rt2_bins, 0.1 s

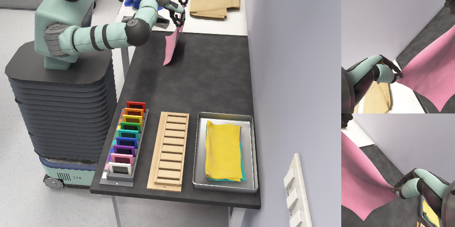R 525 26 194, 0 0 -100, 100 -2 0, 0, tips 14 41 102, 14 52 104, 6 37 53. L 529 221 194, 0 0 -100, -100 2 0, 0, tips 14 -44 102, 14 -56 105, 6 -38 53. Base. Camera 621 -1311 973, -7 71 -70, 100 9 0

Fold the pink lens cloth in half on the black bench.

0 131 127 136 128 128 128 255 128 128 128 128 128 128 128 128 128 131 126 136 128 128 128 253 128 128 128 128 128 128 128 128 128 128 128 128
